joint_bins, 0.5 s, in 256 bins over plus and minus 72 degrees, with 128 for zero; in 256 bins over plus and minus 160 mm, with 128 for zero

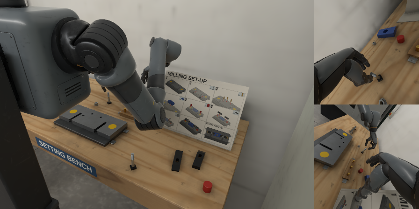R joints 22 15 -5 106 50 -98 -41, 550 -148 221, 1 0 -100, 34 94 0, 96, tips 17 -13 122, 29 106 123, 6 107 125, -18 107 121. L joints 43 53 -66 90 47 -37 28, 639 178 104, 1 1 -100, -88 47 0, 27, tips 17 -25 124, 25 -68 125, 6 -68 124, -13 -40 67. Torso joints 856. Base. Camera -319 -515 637, 82 31 -49, 37 -93 2

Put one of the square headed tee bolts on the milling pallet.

128 128 128 128 128 128 128 255 128 128 128 128 128 128 128 128 128 128 128 128 124 119 124 114 123 138 127 72 128 128 128 128 128 128 128 128 128 128 128 128 128 128 128 128
